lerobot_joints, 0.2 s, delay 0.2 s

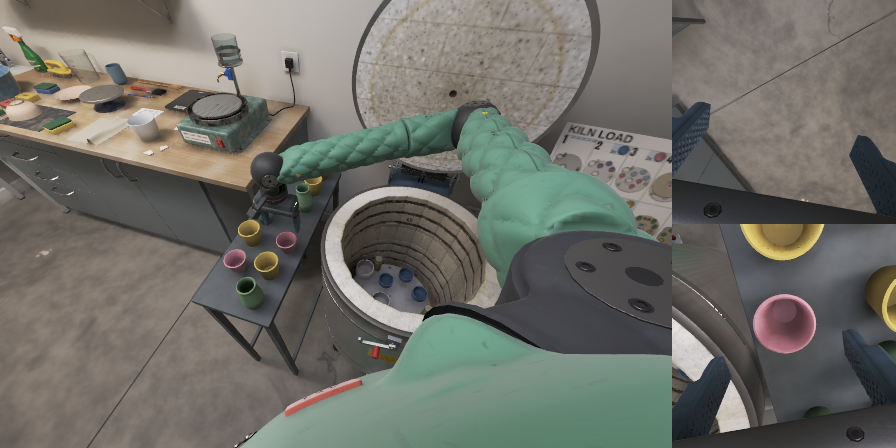R joints 72 46 -92 117 -108 82 -62, 648 -148 651, 0 0 -100, 72 69 0, 88. L joints 150 87 -129 103 97 -109 16, 592 694 1052, 0 0 -100, 0 100 0, 110. Torso joints 802. Base. Head -30 50. Camera 129 -33 1266, 55 -32 -77, -50 -87 1
{"right_j1.pos": 72.5, "right_j2.pos": 46.5, "right_j3.pos": -91.9, "right_j4.pos": 116.8, "right_j5.pos": -107.8, "right_j6.pos": 82.3, "right_j7.pos": -62.1, "right_grip.pos": 80, "left_j1.pos": 149.7, "left_j2.pos": 87.1, "left_j3.pos": -129.2, "left_j4.pos": 102.7, "left_j5.pos": 97.0, "left_j6.pos": -109.0, "left_j7.pos": 15.8, "left_grip.pos": 100, "t1.pos": 801.9, "forward.pos": 0.0, "left.pos": 0.0, "turn_left.pos": 0.0, "pan.pos": -30.0, "tilt.pos": 50.0}

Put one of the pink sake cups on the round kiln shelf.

{"right_j1.pos": 71.4, "right_j2.pos": 46.2, "right_j3.pos": -92.4, "right_j4.pos": 115.9, "right_j5.pos": -109.0, "right_j6.pos": 81.4, "right_j7.pos": -62.5, "right_grip.pos": 83, "left_j1.pos": 149.6, "left_j2.pos": 87.1, "left_j3.pos": -129.3, "left_j4.pos": 102.6, "left_j5.pos": 97.0, "left_j6.pos": -108.9, "left_j7.pos": 15.7, "left_grip.pos": 100, "t1.pos": 801.9, "forward.pos": 0.1, "left.pos": 0.1, "turn_left.pos": 0.0, "pan.pos": -30.0, "tilt.pos": 50.0}
